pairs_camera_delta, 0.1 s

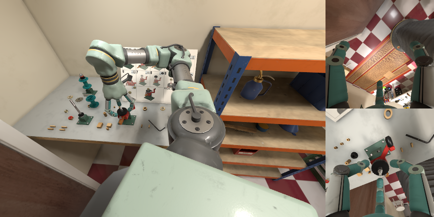R -190 1 549, 0 69 72, 48 63 -61, 55, tips 0 -36 147, 31 18 147, -30 18 146. L -412 399 -22, -1 70 72, 37 -67 65, 142, tips 0 82 147, 71 -41 147, -71 -41 147. Base. Head -68 46. Camera 504, 0 -69 -72

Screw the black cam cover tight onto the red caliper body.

R: position x=+0 y=+6 z=+6 rotation rx=+0.0 ry=-2.4 rz=-2.4 grip=-1 thumb thumb_x=+0 thumb_y=+0 thumb_z=+0 index index_x=+0 index_y=+0 index_z=+0 middle middle_x=+0 middle_y=+0 middle_z=+0 | base forward=+0 left=+0 turn_left=+0.0 | head pan=+0.1 tilt=+0.0
